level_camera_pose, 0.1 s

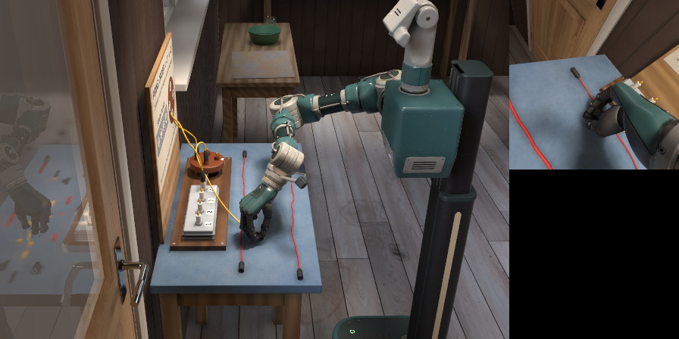R 5 975 1367, 2 100 -9, -87 -3 -49, 10, tips 15 31 125, 23 56 125, 7 57 125, -10 40 61, -21 40 54. Base. Camera 1001, 0 49 87, 100 0 0
R501744592502600491413497451010t500500500i500500500m500500500r500500500l500500500 B500500500

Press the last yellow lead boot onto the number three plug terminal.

R500735592497600500413498451000t501517495i499493497m499492496r500501497l500500499
